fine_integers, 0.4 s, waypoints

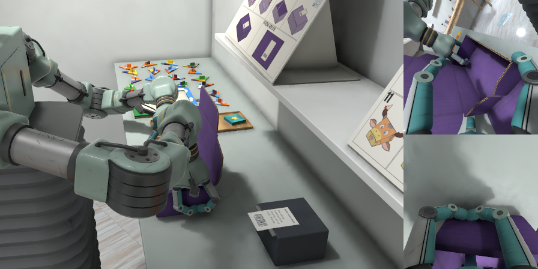R 488 -120 771, 14 -1 -99, -87 47 -13, 8, tips 0 -14 129, 2 -3 131, -16 9 130. L 448 65 841, 1 -94 -34, -87 16 -47, 142, tips 0 86 143, 51 -30 152, -79 -45 140. Base. Camera 381 -949 1386, 13 89 -44, 99 -14 1
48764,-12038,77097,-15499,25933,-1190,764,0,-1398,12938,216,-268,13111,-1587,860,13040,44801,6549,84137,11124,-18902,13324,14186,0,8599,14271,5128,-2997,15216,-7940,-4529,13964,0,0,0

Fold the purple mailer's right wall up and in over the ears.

48721,-11906,77073,-15503,25941,-1204,1012,0,-1774,13185,-85,209,13114,-1687,937,13146,44790,6427,84136,10999,-18903,13300,12673,0,8222,14428,5157,-3027,15211,-7507,-4157,14255,-8,21,2
